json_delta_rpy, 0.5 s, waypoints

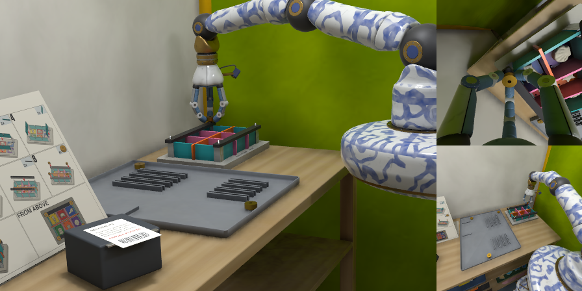R 684 -180 883, 0 1 -100, -40 92 1, 22, tips 0 -19 146, 18 9 146, -15 10 147. Base. Camera -255 1605 1286, 44 -87 -24, -89 -45 -4

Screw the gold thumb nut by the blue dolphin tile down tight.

{"arm": {"position": {"x": -0.2, "y": 1.0, "z": 0.0}, "rotation": {"roll": -0.2, "pitch": 0.3, "yaw": -62.1}, "grip": 0.05, "thumb": {"thumb_x": 0.0, "thumb_y": 9.1, "thumb_z": -4.0}, "index": {"index_x": -12.1, "index_y": -5.2, "index_z": -5.1}, "middle": {"middle_x": 9.9, "middle_y": -8.1, "middle_z": -6.0}}, "base": {"forward": 0.0, "left": 0.2, "turn_left": 0.0}}
